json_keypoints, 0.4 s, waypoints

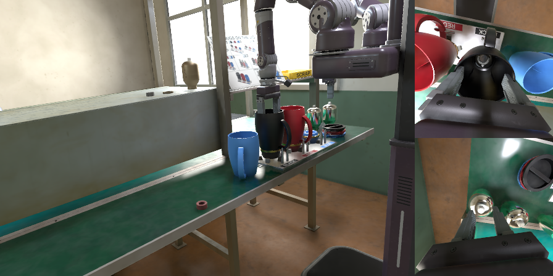R 437 -532 933, -1 1 -100, -35 94 1, 40. L 350 140 953, -1 0 -100, 1 100 0, 86. Base. Camera -418 1100 1197, 75 -61 -25, -64 -76 -9
{"right": {"points": [438.1, -532.6, 1053.4, 447.7, -559.6, 933.1, 426.8, -503.6, 933.7]}, "left": {"points": [350.7, 139.9, 1073.2, 350.4, 193.3, 953.3, 349.8, 86.9, 953.1]}, "base": [0.0, 0.0, 0.000]}

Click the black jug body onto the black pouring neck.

{"right": {"points": [437.5, -532.7, 1053.3, 447.1, -559.8, 933.1, 426.2, -503.7, 933.6]}, "left": {"points": [348.3, 140.9, 1067.9, 347.9, 195.1, 948.0, 347.3, 87.0, 947.8]}, "base": [0.1, 0.2, 0.000]}
